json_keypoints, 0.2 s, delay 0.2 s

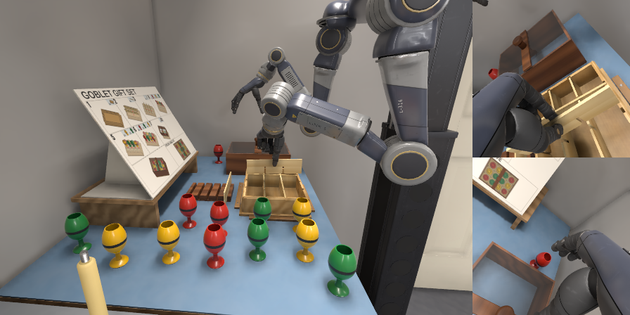R 383 -277 253, 0 0 -100, 100 0 0, 96, tips 15 -12 123, 21 106 124, 4 106 125, -13 107 122, -28 104 102. L 286 6 126, 0 -7 -100, -7 100 -7, 0, tips 16 -38 124, 16 -53 125, 7 -43 72, -10 -40 63, -21 -39 56. Base. Camera 340 719 364, 9 -95 -30, -100 -9 -1
{"right": {"points": [383.7, -276.4, 373.1, 325.4, -276.9, 253.2, 441.4, -276.8, 252.9], "thumb": [14.9, -12.0, 123.1], "index": [21.1, 105.6, 124.2], "middle": [3.9, 106.3, 125.3], "ring": [-12.5, 106.7, 121.6], "little": [-28.2, 104.4, 102.2]}, "left": {"points": [286.3, 14.0, 245.8, 285.7, 15.6, 125.4, 287.0, -4.3, 126.8], "thumb": [15.6, -38.3, 124.0], "index": [16.4, -53.1, 125.3], "middle": [6.7, -43.2, 71.6], "ring": [-9.8, -39.8, 62.8], "little": [-20.9, -39.1, 56.4]}, "base": [0.0, 0.0, 0.000]}

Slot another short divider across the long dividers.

{"right": {"points": [383.6, -276.5, 373.1, 325.2, -277.0, 253.3, 441.2, -276.9, 252.9]}, "left": {"points": [279.7, 12.3, 234.0, 286.2, 13.8, 113.8, 286.6, -6.1, 115.2], "thumb": [17.1, -45.4, 121.9], "index": [17.3, -46.1, 122.9], "middle": [6.7, -43.2, 71.5], "ring": [-9.9, -39.9, 62.7], "little": [-20.5, -39.1, 56.3]}, "base": [-0.1, 0.0, 0.000]}
